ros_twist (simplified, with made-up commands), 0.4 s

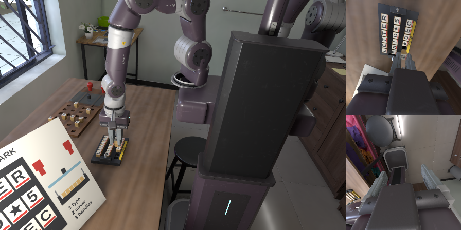R 305 -168 279, 0 0 -100, 0 -100 0, 94. L -74 426 91, 1 0 -100, 1 -100 0, 16. Base. Camera -739 223 661, 84 1 -54, 8 -99 10

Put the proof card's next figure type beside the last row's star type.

right_twist: {linear: {x: 0.000, y: 0.000, z: 0.000}, angular: {x: 0.00, y: 0.00, z: 0.00}}
right_gripper: {position: 0.094}
left_twist: {linear: {x: -0.004, y: -0.004, z: -0.065}, angular: {x: 0.01, y: 0.01, z: 0.00}}
left_gripper: {position: 0.013}
cmd_vel: {linear: {x: 0.000, y: 0.000}, angular: {z: 0.000}}
